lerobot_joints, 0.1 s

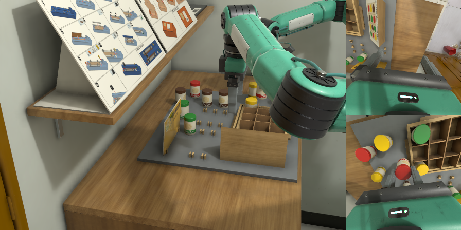R joints 104 68 -106 116 -88 84 -132, 504 -354 131, 1 0 -100, 0 100 0, 42. L joints 107 39 -89 105 -75 98 -112, 542 153 281, 0 0 -100, 0 100 0, 110. Torso joints 641. Base. Camera 425 1140 723, 25 -86 -44, -96 -27 -2
{"right_j1.pos": 103.5, "right_j2.pos": 67.7, "right_j3.pos": -106.2, "right_j4.pos": 116.4, "right_j5.pos": -87.6, "right_j6.pos": 84.1, "right_j7.pos": -132.1, "right_grip.pos": 38, "left_j1.pos": 106.6, "left_j2.pos": 38.7, "left_j3.pos": -88.6, "left_j4.pos": 105.1, "left_j5.pos": -74.5, "left_j6.pos": 98.0, "left_j7.pos": -112.3, "left_grip.pos": 100, "t1.pos": 641.5, "forward.pos": 0.0, "left.pos": 0.0, "turn_left.pos": 0.0}

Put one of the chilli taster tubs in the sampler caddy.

{"right_j1.pos": 106.8, "right_j2.pos": 64.4, "right_j3.pos": -106.0, "right_j4.pos": 119.8, "right_j5.pos": -84.5, "right_j6.pos": 85.6, "right_j7.pos": -125.8, "right_grip.pos": 35, "left_j1.pos": 106.7, "left_j2.pos": 38.7, "left_j3.pos": -88.5, "left_j4.pos": 105.0, "left_j5.pos": -74.4, "left_j6.pos": 98.1, "left_j7.pos": -112.3, "left_grip.pos": 100, "t1.pos": 639.2, "forward.pos": 0.1, "left.pos": 0.0, "turn_left.pos": 0.0}
